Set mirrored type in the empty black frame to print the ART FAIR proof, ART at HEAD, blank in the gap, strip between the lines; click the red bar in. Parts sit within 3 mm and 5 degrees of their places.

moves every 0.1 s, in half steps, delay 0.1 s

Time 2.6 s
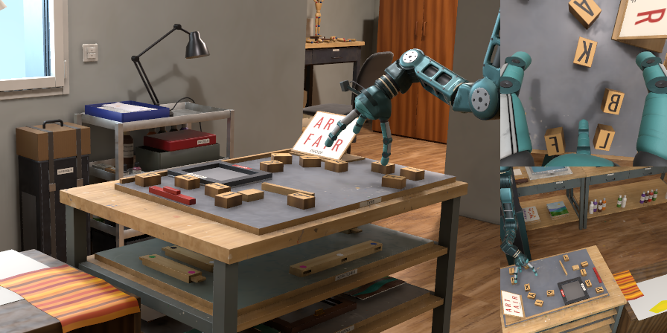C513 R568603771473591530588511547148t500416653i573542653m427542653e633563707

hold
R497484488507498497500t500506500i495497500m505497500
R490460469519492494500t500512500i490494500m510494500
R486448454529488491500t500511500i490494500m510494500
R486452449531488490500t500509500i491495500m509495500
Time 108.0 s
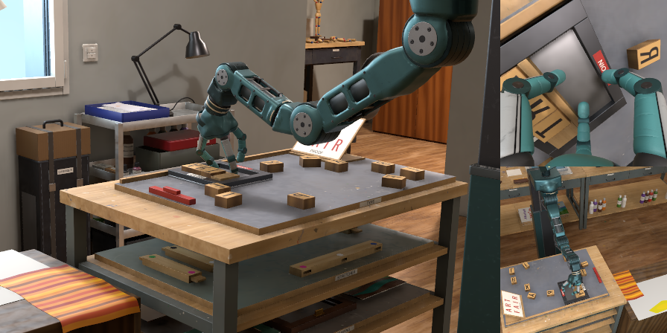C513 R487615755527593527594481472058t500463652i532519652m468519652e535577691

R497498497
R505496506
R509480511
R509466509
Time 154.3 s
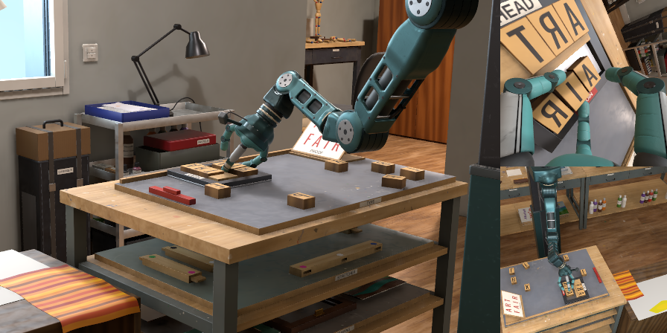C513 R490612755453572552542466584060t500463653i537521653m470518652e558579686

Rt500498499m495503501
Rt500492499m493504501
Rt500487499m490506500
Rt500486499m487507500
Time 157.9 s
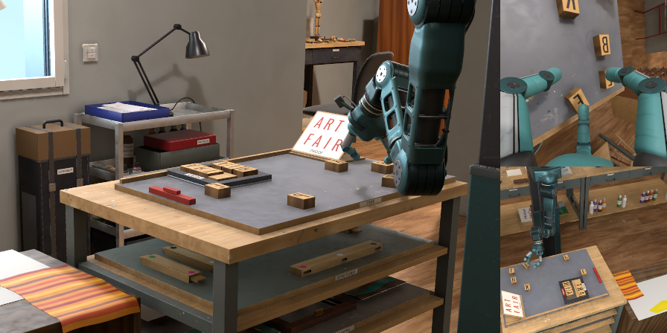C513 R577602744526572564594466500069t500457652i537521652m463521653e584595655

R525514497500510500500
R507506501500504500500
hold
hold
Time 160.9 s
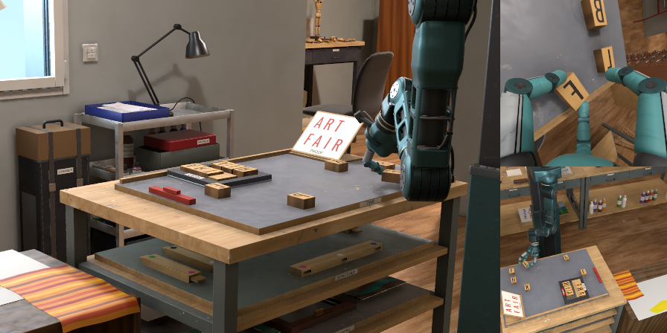C513 R587609742532572562593465493059t500464653i537521652m469518652e586596649

R407456523500470500500
R402468525500468500500
R399478524498466501500
R399482524499466503500
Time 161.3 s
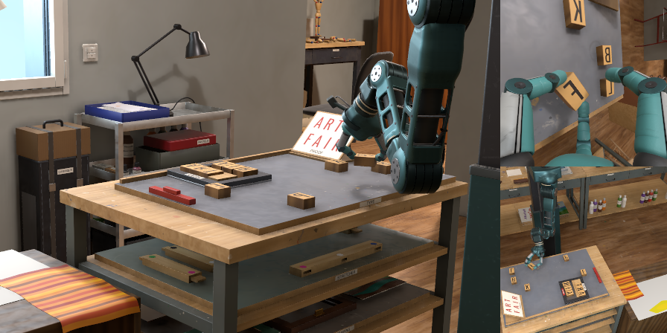C513 R568601747519572567593464512059t500464653i537521652m469518652e583595659

R397486525501466502500
R397490525500466500500
R395492526500466500500
R397494525500466500500
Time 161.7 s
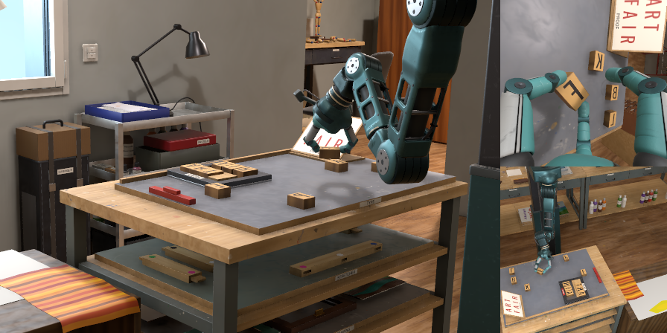C513 R546598752502572569587465534059t500464653i537521652m469518652e577592668

R397496525501466502500
R398498527501466502500
R398500527501466502500
R395502526500466500500
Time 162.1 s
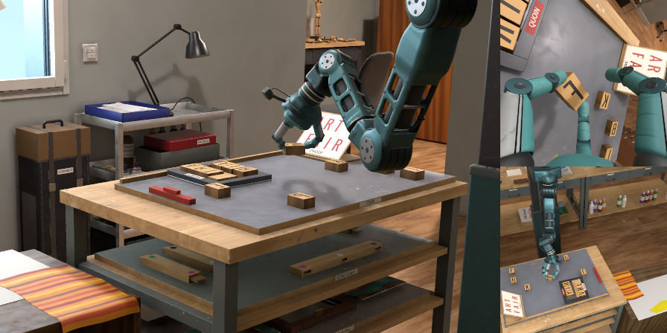C513 R524597758485572568577465554059t500464653i537521652m469518652e570587677

R395504526498466501500
R398506527498466501500
R398508527501466502500
R397512525501466502500
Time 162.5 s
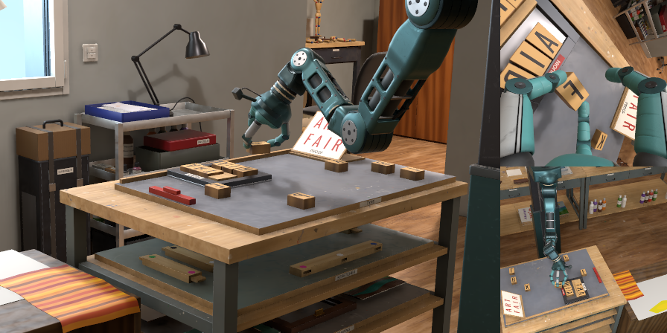C513 R502599763470572562561465571059t500464653i537521652m469518652e561580687

R400518526500466500500
R404522526500468500500
R423520520501476502500
R450516512501484502500
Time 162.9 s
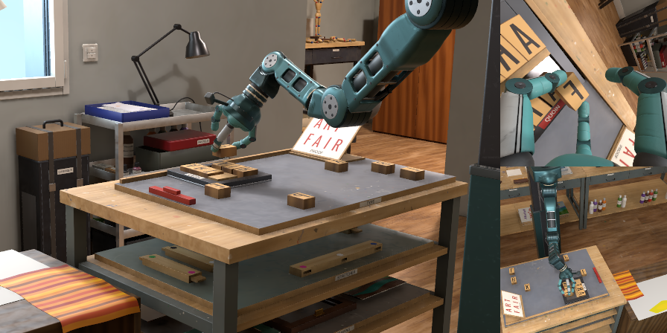C513 R481603768456572554544465583059t500464653i537521652m469518652e551568696

R478510506500492500500
hold
hold
hold
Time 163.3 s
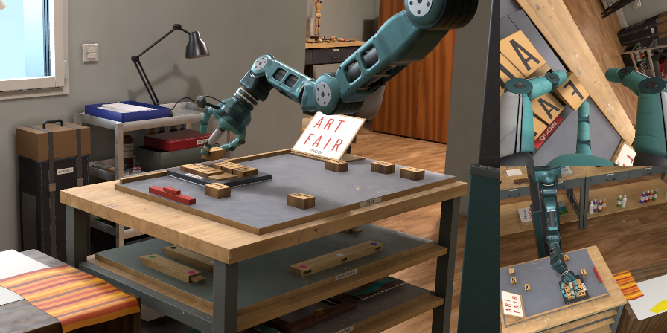C513 R476604769453572551540465585059t500464653i537521652m469518652e547562700

R503506501
R503510501
R504514500
R503512501
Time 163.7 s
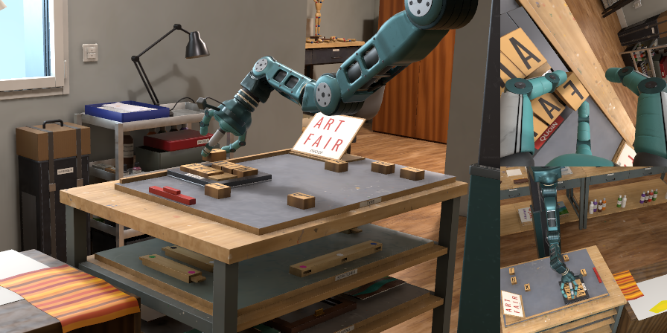C513 R477606769453572551540465585059t500464653i537521652m469518652e547562700

R502512499
R502510499
R506508493
R508504490
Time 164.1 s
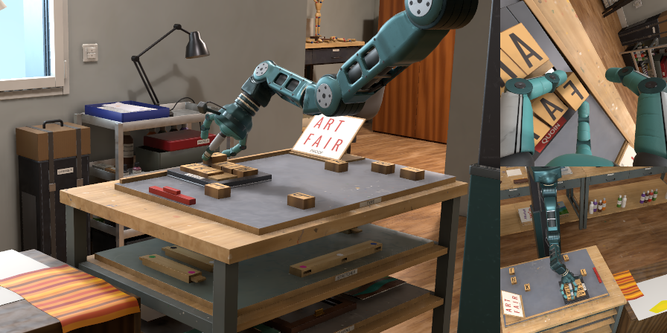C513 R477608769453572551540465585059t500464653i537521652m469518652e548563699

R510500489
R510500489
R506502495
R502506499
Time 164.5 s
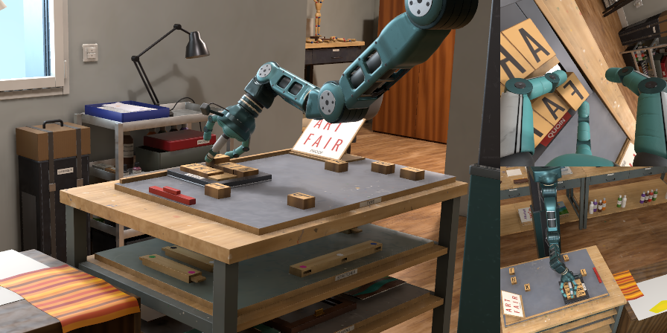C513 R479608767453572552540465585059t500464653i537521652m469518652e549566697

R500512500
R501514502
R501514502
R503512501
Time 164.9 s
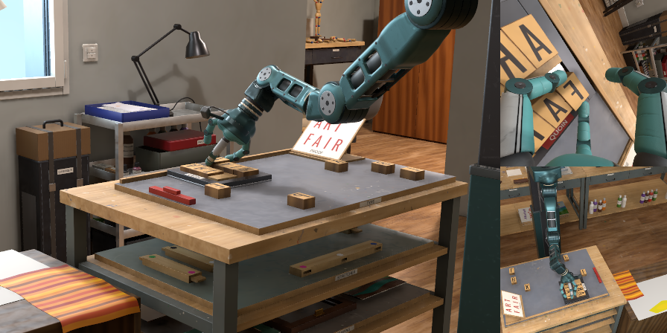C513 R479611767453572551540465585059t500464653i537521652m469518652e550566697

Rt500501500m501500500
Rt500502500
Rt500503500
Rt500505499m503498500
R500502500t500496499m498501500
Rt500491499m495503500
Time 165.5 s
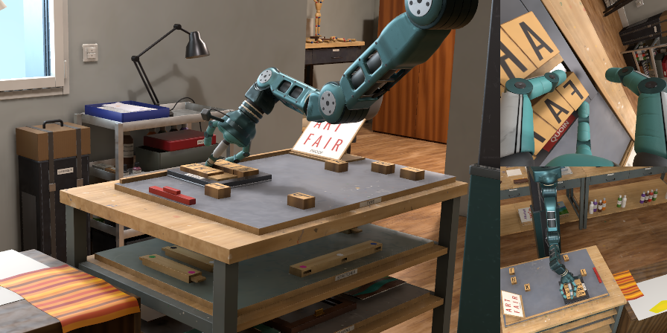C513 R479612767453572551540465585061t500464653i537521652m469518653e550566697

Rt500486499m492505500
Rt500491500m489506500
Rt500497501m488507500
Rt500501502m489506501
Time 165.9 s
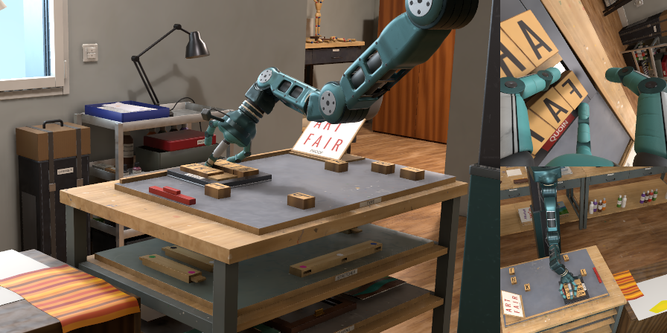C513 R479612767453572552540465585069t500455652i537521652m465520652e550566697

Rt500504502m491505502
Rt500507502m495503503
Rt500504500m499501503
Rt500500499m503499503
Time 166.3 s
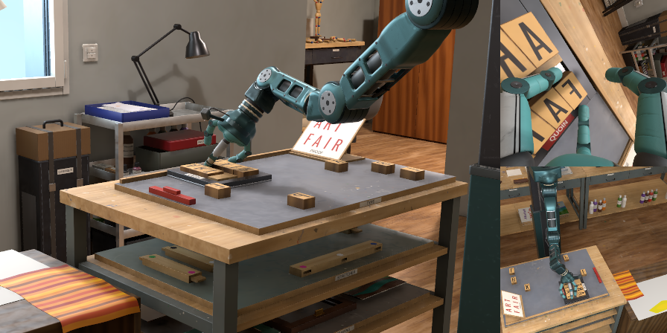C513 R479611767453572552540464585069t500458654i537521652m461522653e549566697

Rm505497502
Rt500497499m507496500
Rm506497498
R497502499499498503500t500499500m502499496
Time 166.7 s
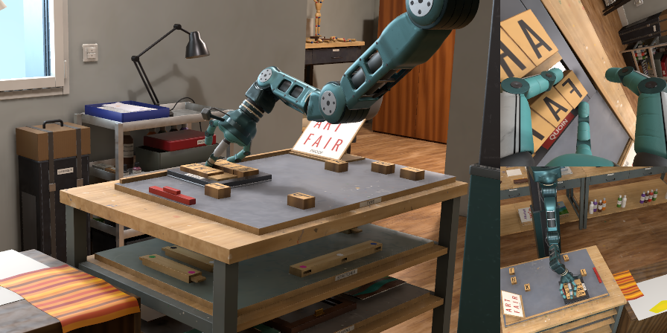C513 R480611767454572552540464585065t500458653i537521652m467519655e550566697

R497486499m497502496
R500466500m494503498
R500442500t500501500m495503501
R500432500
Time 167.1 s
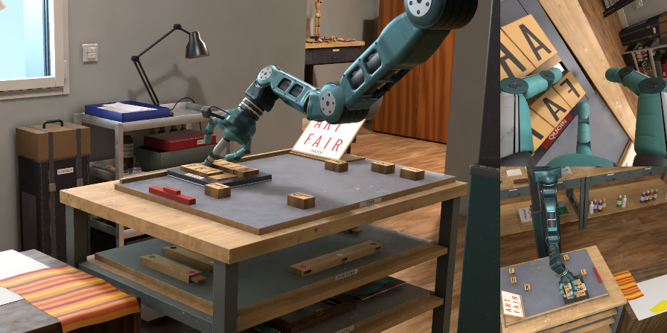C513 R479608767453572551539465585066t500457653i537521652m467519650e550566697

R498450501t500502500
Rm500500501
hold
hold
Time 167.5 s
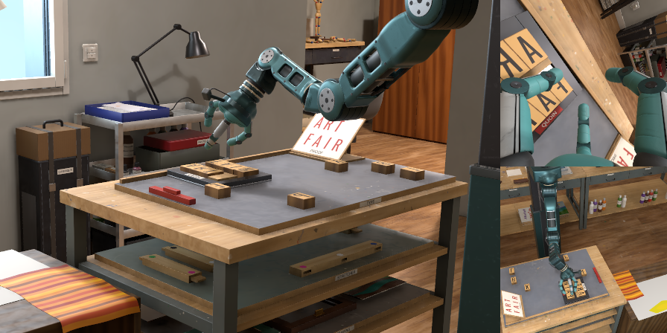C513 R479599767453572551539465585067t500459653i537521652m464521652e549565698

hold
Rt500494502i505503502m495503502
Rt500480503i517510503m483510503
Rt500468502i528516502m471517502
Rt500466497i529517498m469518498
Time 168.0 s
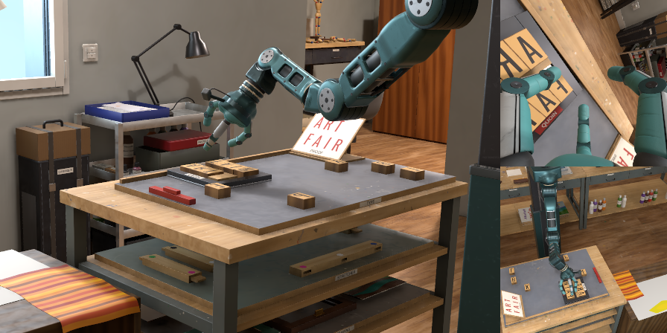C513 R479600767453572551539465585081t500451655i543525654m458524655e549565698

Rt500476496i520512497
hold
hold
hold
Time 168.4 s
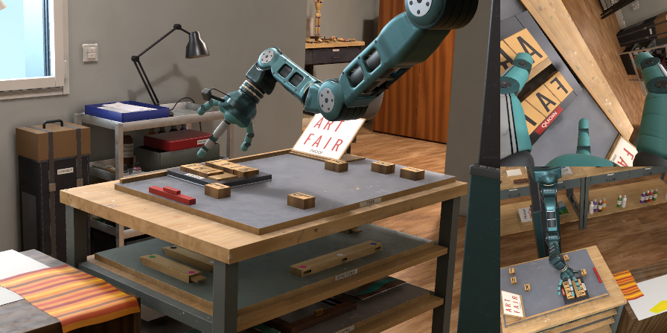C513 R479600767453572551539465585148t500417653i572542653m429541653e549565698

hold
R497478488511490499500t500506500i498499500m502499500
R494458478522478499500t500513500i493496500m507496500
R494454472527472501500t500512500i490494500m510494500
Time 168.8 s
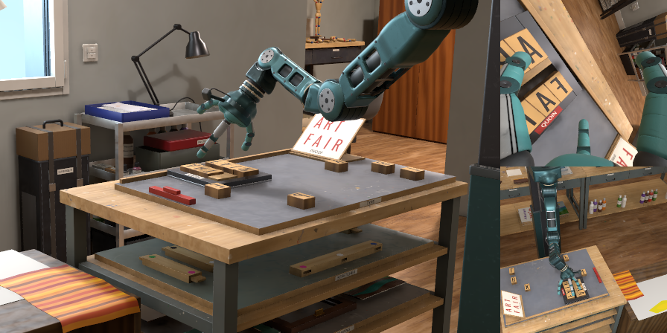C513 R479598766452570552537463585148t500417653i572542653m428541653e549566698

R491464471527470501500t500509500i491495500m509495500
R491474471527470501500t500506500i491495500m509495500
R492480473527470501500t500504500i491495500m509495500
R493482475526472499500t500504500i491495500m509495500
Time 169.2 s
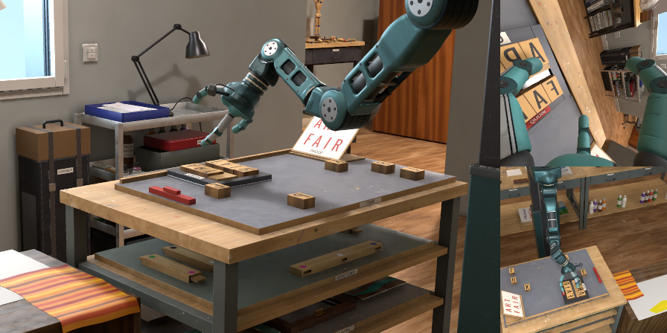C513 R477590760440560553520447582122t500431653i561535653m440535653e550570694

R493484475526472499500t500506500i491495500m509495500
R493486475526472499500t500507500i491495500m509495500
R492490473526470499500t500508500i491495500m509495500
R491490476526470499500t500508500i490494500m510494500
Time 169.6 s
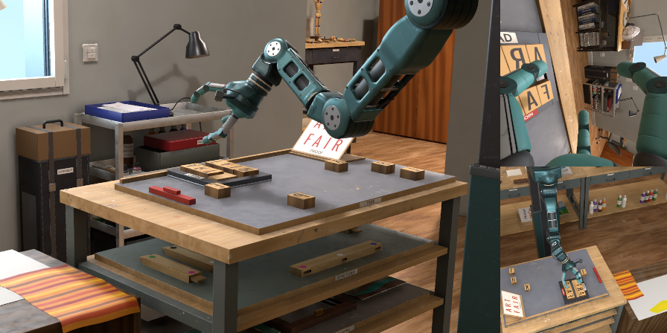C513 R475586755430550550504432573101t500438653i550529653m451528653e552573690

R491490476526470499500t500508500i490494498m510494497
R493492475526470499500t500508500i496497500m504498500
R492492473525470497500t500507500i496497497m504498497
R492494473525470497500t500510496
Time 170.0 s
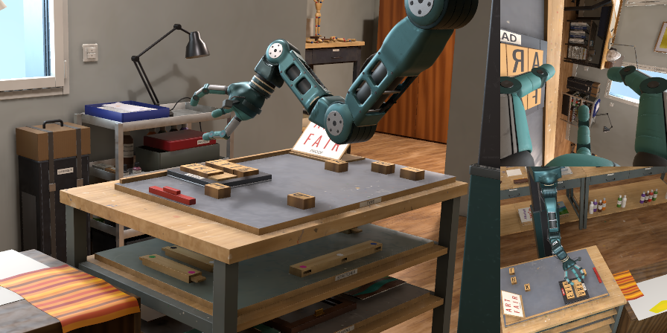C513 R473584749419541541487418556077t500449653i539523652m461522652e553576687

R493496475525470497500t500512498i483490494m517490494
R494498477525470497500t500501501i499500499m500500499
R492496477525470497500t500503499i499499499m501499499
R491498476525470497500t500499498i507504501m493504501
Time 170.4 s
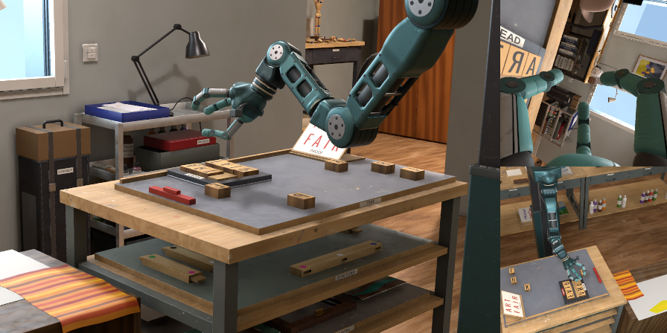C513 R472583744412537531476411539055t500459651i529517648m471517648e553577686

R491498476525470497500
R493500475524470495500
R491500476524470495500
R490500474523470496500
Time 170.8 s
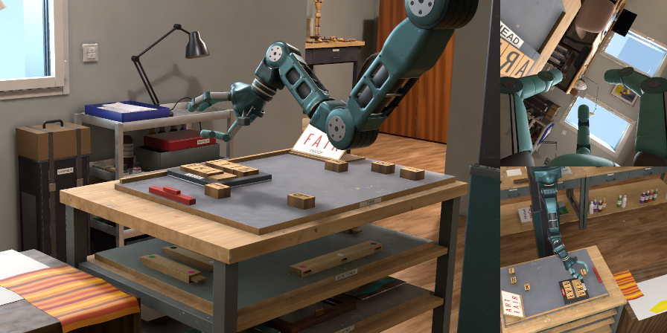C513 R470583738408534518469406516066t500458649i535520649m465520649e553578685

R491500476523470496500
R491500476524470495500
R492502477524472495500
R495502485514482498500
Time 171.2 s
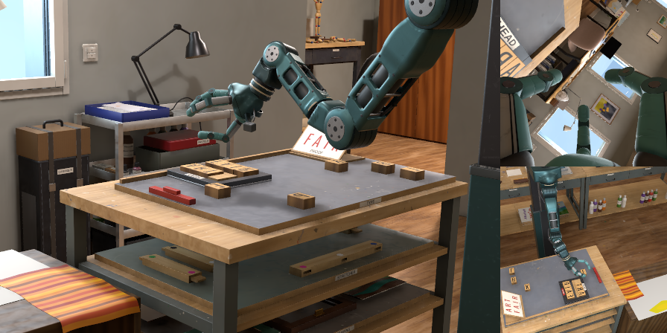C513 R468583732407536502464407490066t500458649i536521649m464521649e552578684

hold
R500500500500498500500
hold
hold
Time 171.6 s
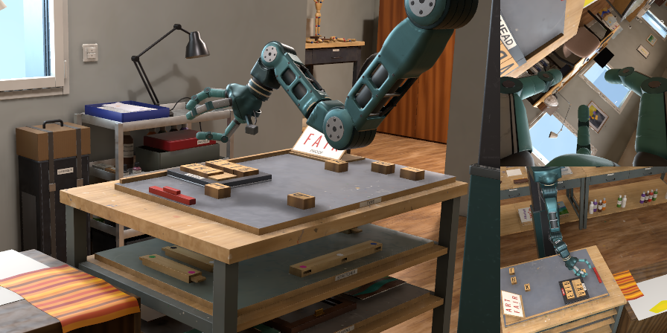C513 R467583731407536498465408484066t500458649i536521649m464521649e552577684

R496502491510488498500
R493504479520476495500
R490504474523470494500
R488504475523470494500
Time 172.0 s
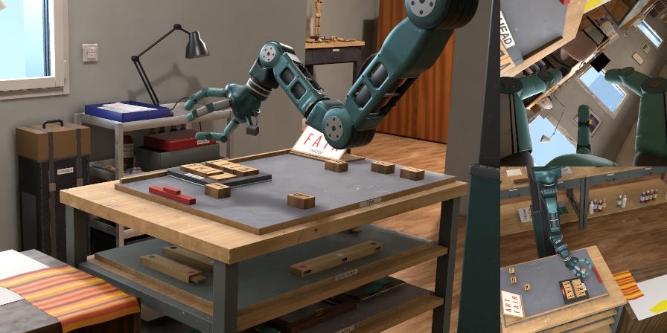C513 R467584729408538493465410475066t500458649i536521649m464521649e551577684

R489506476523470494500
R491506476523468494500
R491506476523468494500
R491508476523470494500
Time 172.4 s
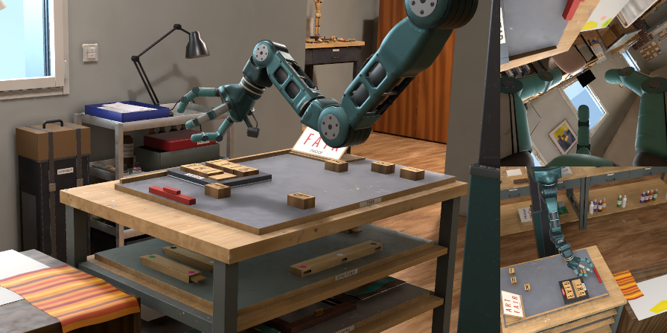C513 R465585723413544479469417453066t500458649i536521649m464521649e549576684

R488510475523470492500
R488510475524470491500
R488512475524470491500
R490514474523470492500
